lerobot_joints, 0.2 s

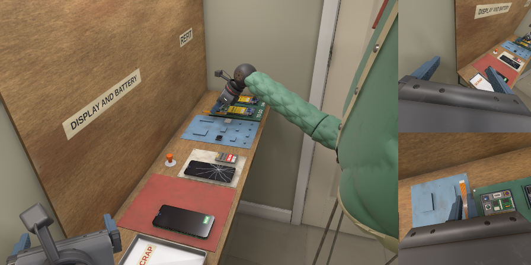R joints -4 15 29 102 34 -71 149, 638 -604 40, 62 5 -79, 9 -100 0, 12. L joints -17 9 13 140 56 -68 136, 534 235 282, 71 -59 -38, -67 -73 -13, 110. Torso joints 930. Base. Camera 192 428 665, 38 -75 -55, -91 -42 -6
{"right_j1.pos": -4.1, "right_j2.pos": 14.7, "right_j3.pos": 29.2, "right_j4.pos": 101.8, "right_j5.pos": 34.4, "right_j6.pos": -71.5, "right_j7.pos": 149.1, "right_grip.pos": 11, "left_j1.pos": -17.1, "left_j2.pos": 9.3, "left_j3.pos": 13.0, "left_j4.pos": 140.1, "left_j5.pos": 55.7, "left_j6.pos": -68.3, "left_j7.pos": 136.3, "left_grip.pos": 100, "t1.pos": 930.1, "forward.pos": 0.0, "left.pos": 0.0, "turn_left.pos": 0.0}

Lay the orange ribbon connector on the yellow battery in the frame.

{"right_j1.pos": -6.1, "right_j2.pos": 17.1, "right_j3.pos": 32.7, "right_j4.pos": 101.3, "right_j5.pos": 38.9, "right_j6.pos": -72.1, "right_j7.pos": 146.5, "right_grip.pos": 9, "left_j1.pos": -17.1, "left_j2.pos": 9.3, "left_j3.pos": 13.0, "left_j4.pos": 140.1, "left_j5.pos": 55.7, "left_j6.pos": -68.4, "left_j7.pos": 136.4, "left_grip.pos": 100, "t1.pos": 929.7, "forward.pos": 0.0, "left.pos": 0.1, "turn_left.pos": 0.0}
